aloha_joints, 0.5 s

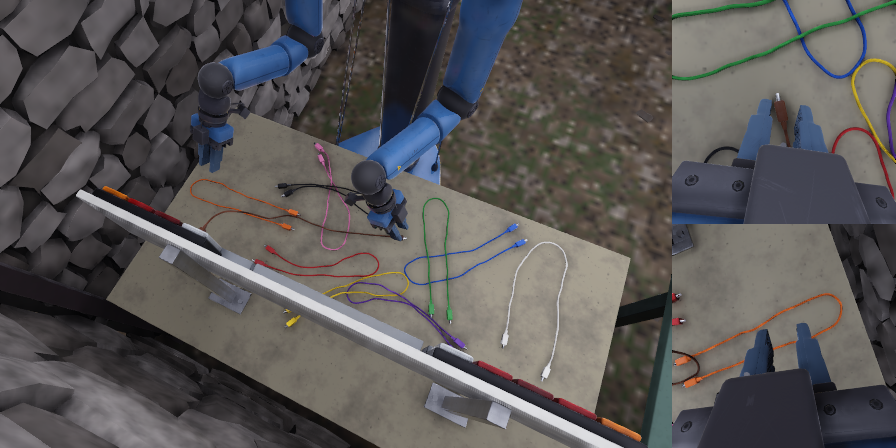R joints 1 0 119 1 -87 -1, 530 -219 155, 53 0 -85, 0 -100 0, 26. L joints -9 -8 111 -26 -108 97, 374 263 56, -4 42 -90, 100 9 0, 26. Torso joints 683. Base. Camera 743 393 1042, -27 -26 -93, -59 81 -5
[-0.155, -0.132, 1.932, -0.449, -1.883, 1.694, 0.27, 0.012, -0.002, 2.076, 0.010, -1.518, -0.010, 0.28, 0.683, 0.000, 0.000, 0.000]

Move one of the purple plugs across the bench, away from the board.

[0.069, -0.022, 1.907, -0.461, -1.848, 1.404, 0.27, 0.012, -0.002, 2.076, 0.009, -1.518, -0.010, 0.28, 0.683, 0.000, 0.000, 0.000]
